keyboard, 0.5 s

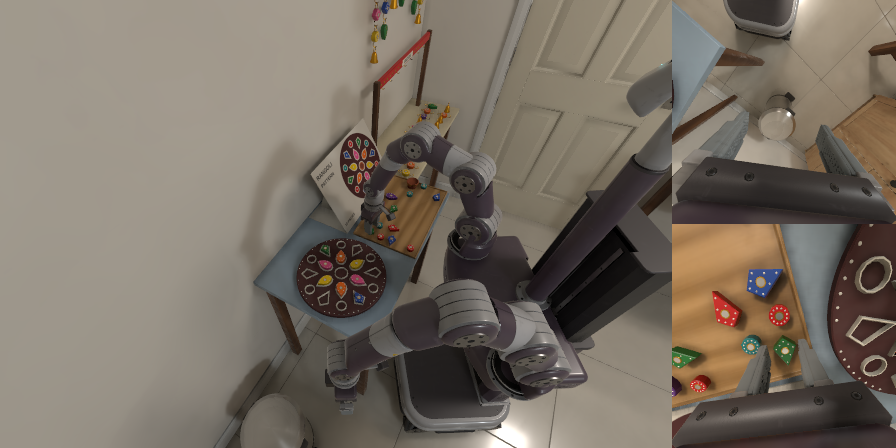R 98 987 822, -1 100 0, -61 0 -79, 40. L -16 896 210, 0 100 0, 2 0 -100, 94. Base. Camera 1030, -4 76 65, 100 5 0

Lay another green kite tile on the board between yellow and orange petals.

R> f15
